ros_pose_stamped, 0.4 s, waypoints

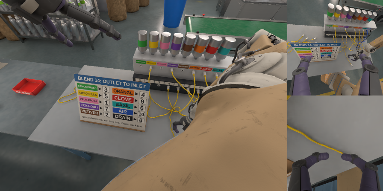R 83 -356 44, 3 24 -97, -99 11 0, 28, tips 0 -23 130, 0 22 130. L 366 -166 554, 11 -57 -82, -83 -51 25, 126, tips 0 75 146, 0 -74 147. Base. Head -45 52. Camera 67 -57 699, 43 -43 -79, -71 -71 0
right_pose: {position: {x: 0.0827, y: -0.3562, z: 0.0442}, orientation: {x: -0.662, y: 0.740, z: 0.080, w: 0.090}}
right_gripper: {position: 0.0284}
right_thumb: {thumb_x: 0.0000, thumb_y: -0.0226, thumb_z: 0.1302}
right_index: {index_x: 0.0000, index_y: 0.0224, index_z: 0.1304}
left_pose: {position: {x: 0.3656, y: -0.1658, z: 0.5542}, orientation: {x: 0.848, y: -0.434, z: 0.185, w: 0.241}}
left_gripper: {position: 0.1261}
left_thumb: {thumb_x: 0.0000, thumb_y: 0.0745, thumb_z: 0.1460}
left_index: {index_x: 0.0000, index_y: -0.0741, index_z: 0.1465}
base: {forward: 0.0000, left: 0.0000, turn_left: 0.000}
head: {pan: -0.785, tilt: 0.909}

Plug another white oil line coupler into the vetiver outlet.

right_pose: {position: {x: 0.0506, y: -0.3297, z: 0.0564}, orientation: {x: -0.796, y: 0.586, z: 0.122, w: 0.091}}
right_gripper: {position: 0.0258}
right_thumb: {thumb_x: 0.0000, thumb_y: -0.0215, thumb_z: 0.1296}
right_index: {index_x: 0.0000, index_y: 0.0204, index_z: 0.1298}
base: {forward: 0.0002, left: 0.0001, turn_left: 0.000}
